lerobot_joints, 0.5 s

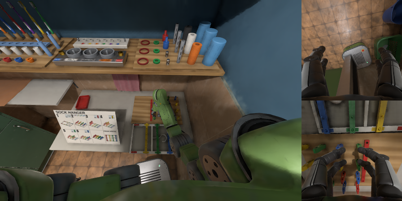R joints -6 -7 41 69 133 130 62, 483 -154 897, -1 -1 -100, 22 98 -1, 29, tips 19 -22 147, 18 23 147, -18 22 147, -18 -22 147. L joints 90 -52 63 82 38 -114 103, 84 440 872, 0 0 -100, 91 -42 0, 126, tips 18 74 147, 18 -74 147, -18 -74 147, -18 74 147. Torso joints 817. Base. Head -12 54. Camera 103 -14 1654, 57 -12 -81, -20 -98 0
{"right_j1.pos": -6.4, "right_j2.pos": -7.3, "right_j3.pos": 40.9, "right_j4.pos": 69.1, "right_j5.pos": 132.7, "right_j6.pos": 129.9, "right_j7.pos": 61.9, "right_grip.pos": 23, "right_thumb_x.pos": 18.8, "right_thumb_y.pos": -22.3, "right_thumb_z.pos": 146.7, "right_index_x.pos": 18.4, "right_index_y.pos": 22.6, "right_index_z.pos": 146.7, "right_middle_x.pos": -18.4, "right_middle_y.pos": 22.4, "right_middle_z.pos": 146.9, "right_ring_x.pos": -18.4, "right_ring_y.pos": -22.3, "right_ring_z.pos": 146.8, "left_j1.pos": 89.6, "left_j2.pos": -51.9, "left_j3.pos": 62.9, "left_j4.pos": 82.2, "left_j5.pos": 37.9, "left_j6.pos": -114.1, "left_j7.pos": 103.1, "left_grip.pos": 100, "left_thumb_x.pos": 18.4, "left_thumb_y.pos": 74.0, "left_thumb_z.pos": 146.6, "left_index_x.pos": 18.4, "left_index_y.pos": -74.0, "left_index_z.pos": 146.6, "left_middle_x.pos": -18.4, "left_middle_y.pos": -74.1, "left_middle_z.pos": 146.5, "left_ring_x.pos": -18.4, "left_ring_y.pos": 74.1, "left_ring_z.pos": 146.5, "t1.pos": 817.4, "forward.pos": 0.0, "left.pos": 0.0, "turn_left.pos": 0.0, "pan.pos": -11.6, "tilt.pos": 54.4}

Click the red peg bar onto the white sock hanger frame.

{"right_j1.pos": -8.1, "right_j2.pos": 19.4, "right_j3.pos": 26.3, "right_j4.pos": 50.2, "right_j5.pos": 140.2, "right_j6.pos": 117.8, "right_j7.pos": 71.4, "right_grip.pos": 23, "right_thumb_x.pos": 18.8, "right_thumb_y.pos": -21.8, "right_thumb_z.pos": 146.3, "right_index_x.pos": 18.4, "right_index_y.pos": 22.3, "right_index_z.pos": 146.3, "right_middle_x.pos": -18.4, "right_middle_y.pos": 21.9, "right_middle_z.pos": 146.4, "right_ring_x.pos": -18.4, "right_ring_y.pos": -22.2, "right_ring_z.pos": 146.8, "left_j1.pos": 89.8, "left_j2.pos": -51.9, "left_j3.pos": 62.9, "left_j4.pos": 82.2, "left_j5.pos": 38.0, "left_j6.pos": -114.2, "left_j7.pos": 102.9, "left_grip.pos": 100, "left_thumb_x.pos": 18.4, "left_thumb_y.pos": 74.0, "left_thumb_z.pos": 146.6, "left_index_x.pos": 18.4, "left_index_y.pos": -74.0, "left_index_z.pos": 146.6, "left_middle_x.pos": -18.4, "left_middle_y.pos": -74.1, "left_middle_z.pos": 146.5, "left_ring_x.pos": -18.4, "left_ring_y.pos": 74.1, "left_ring_z.pos": 146.5, "t1.pos": 817.4, "forward.pos": 0.0, "left.pos": -0.1, "turn_left.pos": 0.0, "pan.pos": -11.5, "tilt.pos": 54.4}
